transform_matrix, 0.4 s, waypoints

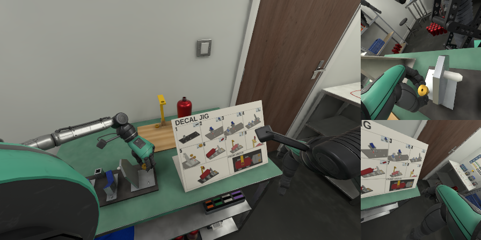R 424 -75 236, 0 0 -100, 100 0 0, 96, tips 15 -12 123, 21 106 124, 4 106 125, -13 107 122, -28 104 102. L 343 373 61, -1 0 -100, -1 100 0, 20, tips 15 -28 124, 24 -64 125, 6 -63 125, -10 -42 56, -22 -42 51. Base. Head 30 34. Camera 97 44 584, 69 41 -60, 50 -87 -2
right matrix: 0.000 1.000 0.000 0.424 1.000 0.000 0.000 -0.075 0.000 0.000 -1.000 0.236; gripper: 0.096; thumb: 0.015 -0.012 0.123; index: 0.021 0.106 0.124; middle: 0.004 0.106 0.125; ring: -0.013 0.107 0.122; little: -0.028 0.104 0.102
left matrix: -1.000 -0.013 -0.010 0.343 -0.013 1.000 -0.001 0.373 0.010 -0.001 -1.000 0.061; gripper: 0.020; thumb: 0.015 -0.028 0.124; index: 0.024 -0.064 0.125; middle: 0.006 -0.063 0.125; ring: -0.010 -0.042 0.056; little: -0.022 -0.042 0.051
base: 0.000 0.000 0.000
head: 0.519 0.601

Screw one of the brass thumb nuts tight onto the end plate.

left matrix: -1.000 -0.013 -0.009 0.344 -0.013 1.000 -0.001 0.369 0.009 -0.001 -1.000 0.048; gripper: 0.006; thumb: 0.016 -0.039 0.121; index: 0.023 -0.058 0.123; middle: 0.006 -0.057 0.123; ring: -0.010 -0.042 0.057; little: -0.021 -0.042 0.051
